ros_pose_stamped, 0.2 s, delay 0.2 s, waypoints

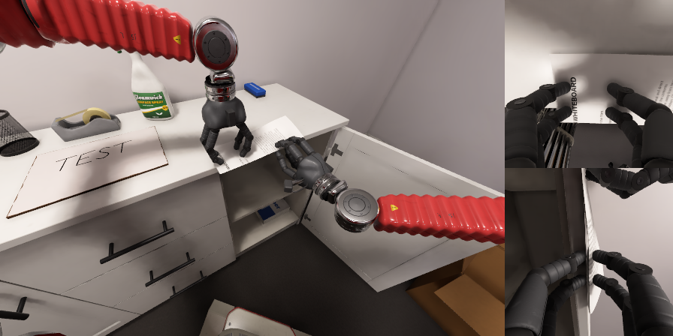R 588 43 824, 71 70 0, 0 0 100, 6, tips 18 -10 147, 18 12 147, -18 12 147, -18 -12 147. L 511 180 835, 0 0 -100, 70 -71 0, 45, tips 18 30 146, 18 -31 147, -18 -31 147, -18 31 147. Head 16 44. Camera 190 22 1119, 69 20 -70, 28 -96 0
right_pose: {position: {x: 0.5879, y: 0.0428, z: 0.8237}, orientation: {x: 0.272, y: 0.652, z: 0.653, w: 0.272}}
right_gripper: {position: 0.0062}
right_thumb: {thumb_x: 0.0184, thumb_y: -0.0103, thumb_z: 0.1470}
right_index: {index_x: 0.0184, index_y: 0.0120, index_z: 0.1467}
right_middle: {middle_x: -0.0184, middle_y: 0.0118, middle_z: 0.1469}
right_ring: {ring_x: -0.0184, ring_y: -0.0118, ring_z: 0.1467}
left_pose: {position: {x: 0.5113, y: 0.1799, z: 0.8354}, orientation: {x: 0.925, y: 0.380, z: 0.001, w: 0.001}}
left_gripper: {position: 0.0452}
left_thumb: {thumb_x: 0.0183, thumb_y: 0.0302, thumb_z: 0.1465}
left_index: {index_x: 0.0184, index_y: -0.0310, index_z: 0.1467}
left_middle: {middle_x: -0.0184, middle_y: -0.0307, middle_z: 0.1467}
left_ring: {ring_x: -0.0184, ring_y: 0.0312, ring_z: 0.1468}
head: {pan: 0.279, tilt: 0.769}

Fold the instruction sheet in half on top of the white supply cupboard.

right_pose: {position: {x: 0.5879, y: 0.0429, z: 0.8217}, orientation: {x: 0.272, y: 0.652, z: 0.653, w: 0.273}}
right_gripper: {position: 0.0001}
right_thumb: {thumb_x: 0.0183, thumb_y: -0.0007, thumb_z: 0.1471}
right_index: {index_x: 0.0184, index_y: 0.0036, index_z: 0.1469}
right_middle: {middle_x: -0.0184, middle_y: 0.0026, middle_z: 0.1471}
right_ring: {ring_x: -0.0184, ring_y: -0.0042, ring_z: 0.1468}
left_pose: {position: {x: 0.5112, y: 0.1817, z: 0.8313}, orientation: {x: 0.925, y: 0.381, z: -0.002, w: 0.002}}
left_gripper: {position: 0.0516}
left_thumb: {thumb_x: 0.0183, thumb_y: 0.0302, thumb_z: 0.1467}
left_index: {index_x: 0.0184, index_y: -0.0357, index_z: 0.1480}
left_middle: {middle_x: -0.0184, middle_y: -0.0347, middle_z: 0.1480}
left_ring: {ring_x: -0.0184, ring_y: 0.0338, ring_z: 0.1476}
